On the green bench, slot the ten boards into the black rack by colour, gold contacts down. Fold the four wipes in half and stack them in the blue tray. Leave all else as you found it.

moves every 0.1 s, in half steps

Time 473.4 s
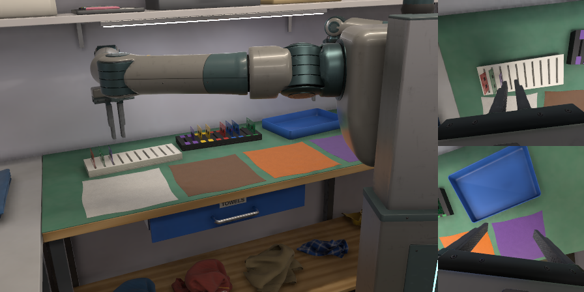C520 R605596635500600500600500496128e677538590 L410608580500600501591499542020e440541500

L446518465
L469522478
L485520487
L495514494
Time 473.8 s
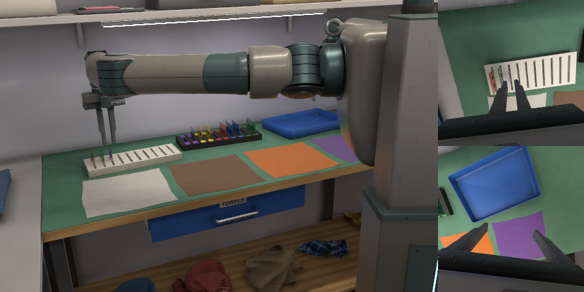C520 R605596635500600500600500496128e677538590 L404611577500600501591500542020e440541499

hold
hold
L502498497
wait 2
L501500498
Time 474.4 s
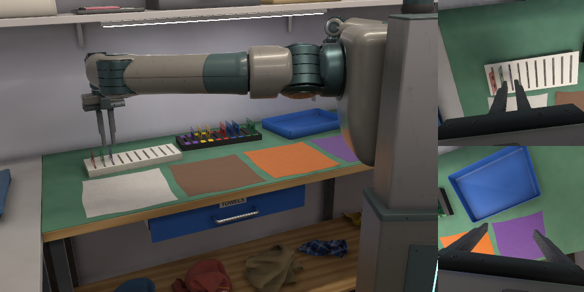C520 R605596635500600500600500496128e677538590 L404612577500600500591500542020e440541498

L501504498
L503514499
L503522499
L502528501500500500500
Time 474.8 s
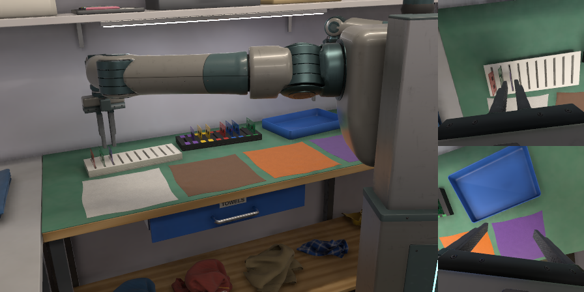C520 R605596635500600500600500496128e677538590 L404615577500600500591500542020e440541499

L502528501
L503524499
L503516499
hold
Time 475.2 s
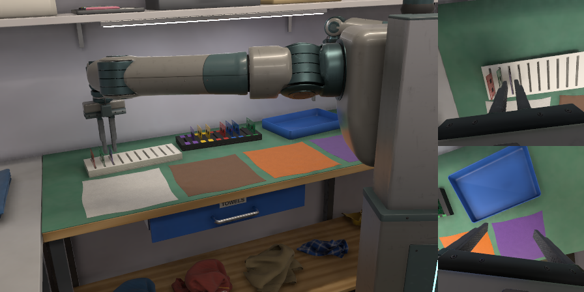C520 R605596635500600500600500496128e677538590 L404619577500600500591500542020e440542500

hold
hold
L501498498500500500481
hold
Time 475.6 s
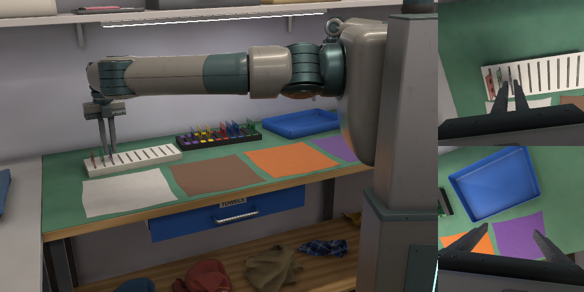C520 R605596635500600500600500496128e677538590 L404620577500600500591500542015e440542500

hold
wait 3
L502492497
L502484497
L502470497
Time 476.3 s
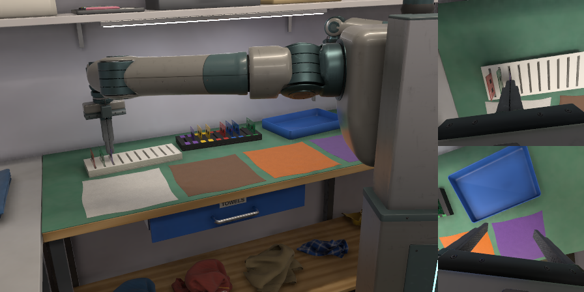C520 R605596635500600500600500496128e677538590 L404619577500600500591500542001e440542500

L503458499
L506450502
L513446506
L521452512
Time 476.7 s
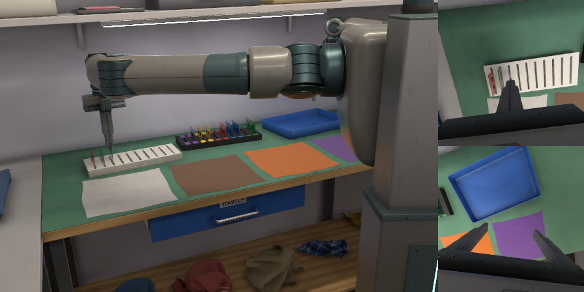C520 R605596635500600500600500496128e677538590 L404612578500600500591500542001e440541499

L531462519
L544474531
L556486542500502500500
L571492552500504500500
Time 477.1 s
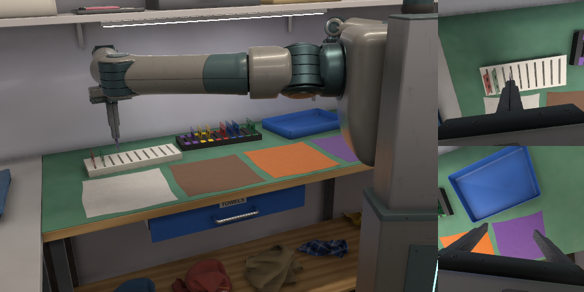C520 R605596635500600500600500496128e677538590 L410607582500600500591500542001e440542502

L583496563500506500500
L595496571500508500500e509516560
L601496575500508500500
L606496579500508500500
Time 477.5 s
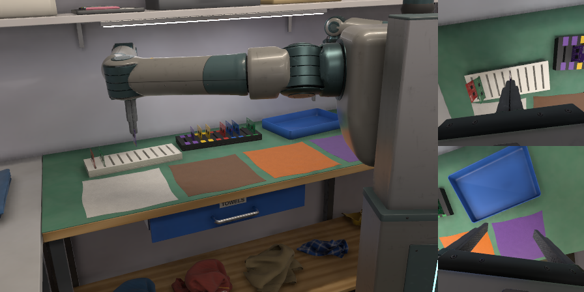C520 R605596635500600500600500496128e677538590 L424607593500600500592500538001e441544510

L608496580501508498500
L608498580501508498500
L606498579501508498500
L604498577500508500500
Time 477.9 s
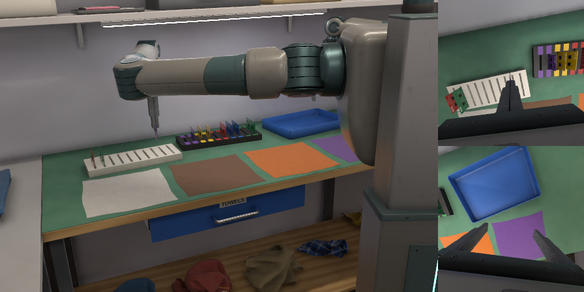C520 R605596635500600500600500496128e677538590 L441607607500600500594500534001e445547522

L598496573500508500500
L588496563
L576496555
L562502543
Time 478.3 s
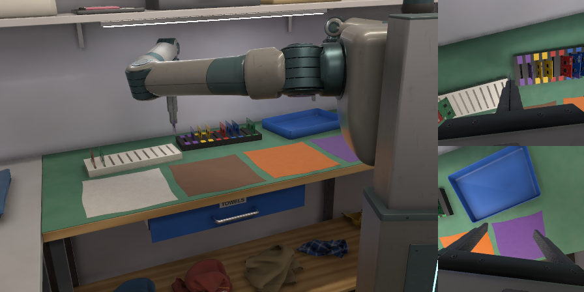C520 R605596635500600500600500496128e677538590 L456607618500600500595500531001e450550534

L549510534
L534520524
L524528514
L514528507e508506513
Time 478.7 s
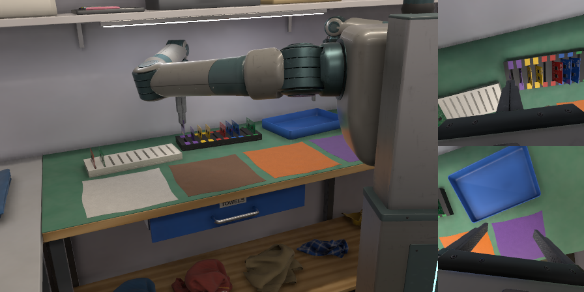C520 R605596635500600500600500496128e677538590 L462610623500600500595500531001e453552539

L508522503
L503510499
hold
hold
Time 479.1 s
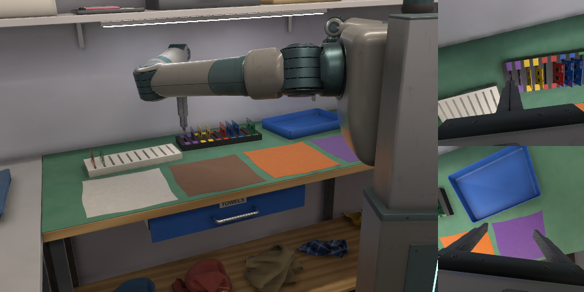C520 R605596635500600500600500496128e677538590 L463613624500600500595500531001e453552539

hold
hold
L504502498
L504506498
L502510497
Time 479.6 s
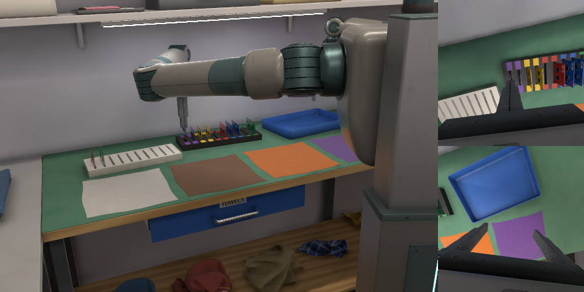C520 R605596635500600500600500496128e677538590 L463614624500600500595500531001e453553539

L502512497
L501512498
L501512498
L501512498
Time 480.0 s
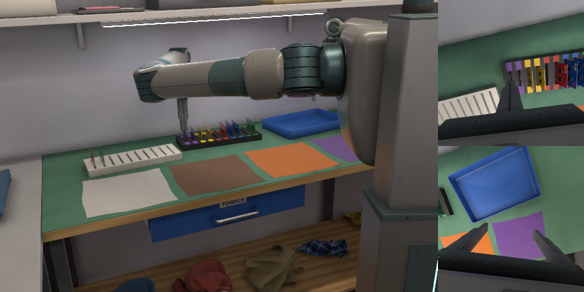C520 R605596635500600500600500496128e677538590 L463617624500600500595500531001e453553539

L502512497
L502512497
L502512497
L501512498
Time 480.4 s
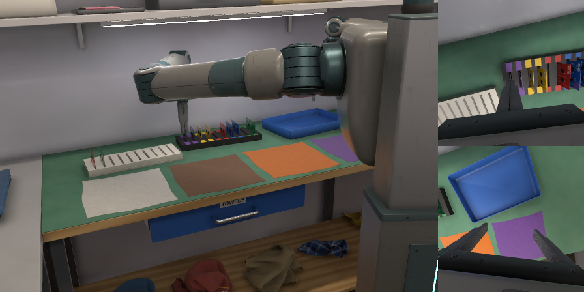C520 R605596635500600500600500496128e677538590 L463619624500600500595500531001e453554539

L501512498
L501512498
L501514498
L501498498
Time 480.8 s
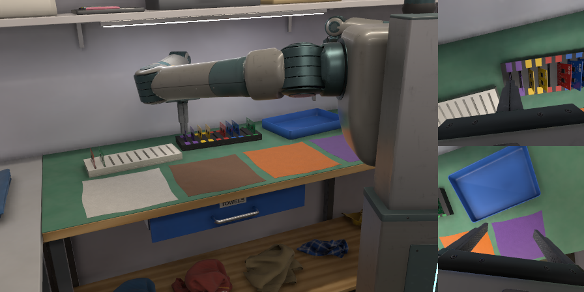C520 R605595635500600500600500496128e677538590 L463620624500600500595500531001e453555539

hold
hold
hold
hold
hold
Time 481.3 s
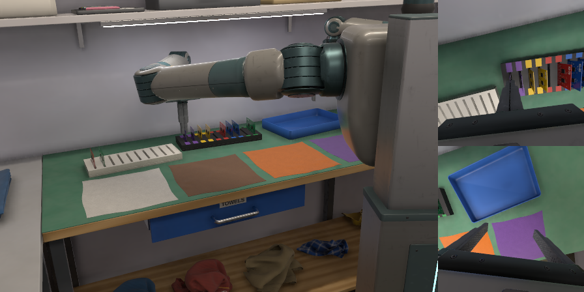C520 R605596635500600500600500496128e677538590 L463620624500600500595500531001e453555539

L502498497500500500519
hold
hold
hold
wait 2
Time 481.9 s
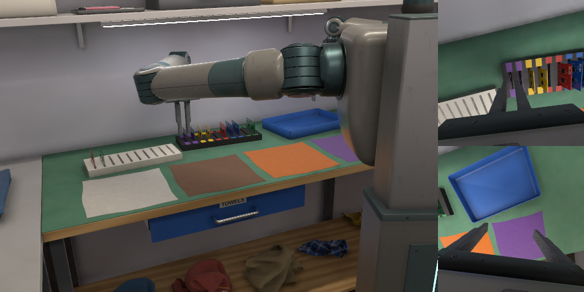C520 R605596635500600500600500496128e677538590 L463620624500600500595500531020e453555538

hold
hold
L503488499
L503478499
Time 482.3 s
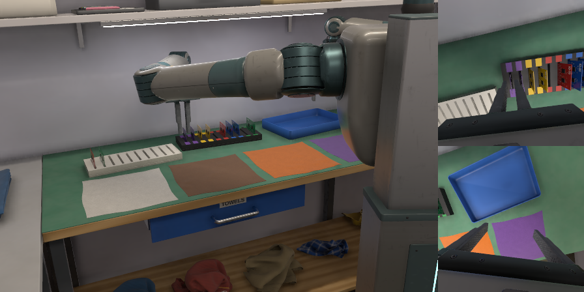C520 R605596635500600500600500496128e677538590 L463620624500600500595500531020e453555539

L501460498
L501446496
L494442491
L488448486
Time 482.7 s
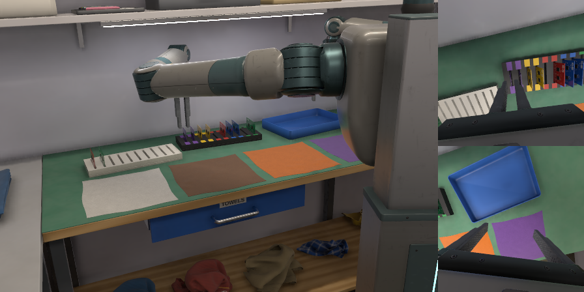C520 R605596635500600500600500496128e677538590 L463613624500600500595500531020e453553539

L476460478
L464472468
L446484455499498502500
L428490443500496500500
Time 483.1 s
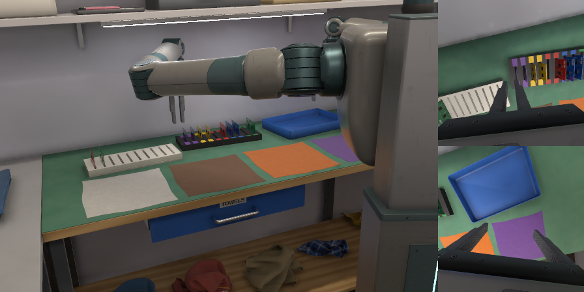C520 R605596635500600500600500496128e677538590 L457608619500600500595500531020e451550534

L414496431500494500500
L403496423500494500500
L398496419500494500500
L395496417502494501500
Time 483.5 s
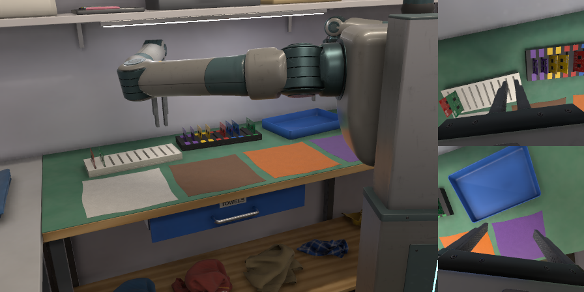C520 R605596635500600500600500496128e677538590 L442607608500600500594500534020e445548523

L393498416502494501500
L393496416500494500500
L393496416499494502500
L393496416499492502500
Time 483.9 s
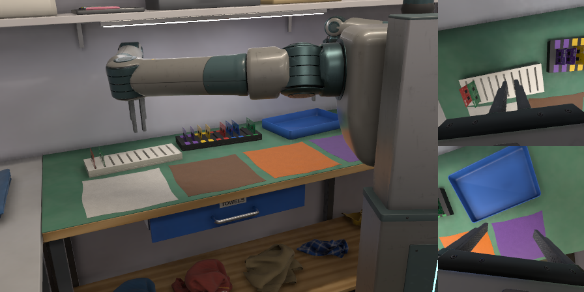C520 R605596635500600500600500496128e677538590 L425607595500600500593499537020e442545511

L395498417
L396498418500492500500
L404498424
L416502432
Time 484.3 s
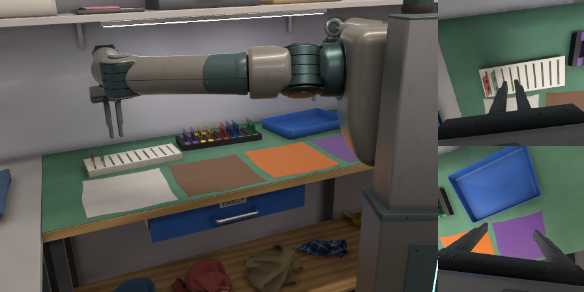C520 R605596635500600500600500496128e677538590 L407608582501600500591499541020e440542502

L434510447501498503500
L453518460
L471522475
L486520485
